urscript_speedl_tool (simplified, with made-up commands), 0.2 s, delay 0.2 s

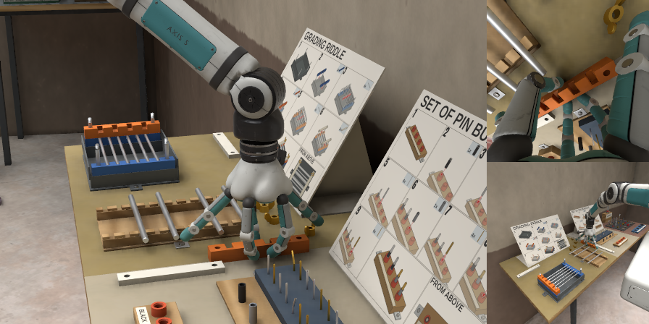R 20 558 1188, 0 100 0, 25 0 -97, 33, tips 0 -25 147, 112 -37 130, 15 20 146, -14 20 147, -113 -37 129. Base. Camera 578, 0 33 94, 100 1 0

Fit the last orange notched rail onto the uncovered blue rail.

speedl(in_tool([0.000, 0.000, 0.000, 0.00, 0.00, 0.00]), a=5)
rq_move(239)
set_thumb([0.000, -0.004, -0.001])
set_index([0.000, 0.000, 0.000])
set_middle([-0.016, -0.023, -0.004])
set_ring([0.000, 0.005, -0.003])
set_little([0.000, 0.000, 0.000])
set_base([0.000, 0.000, 0.00])
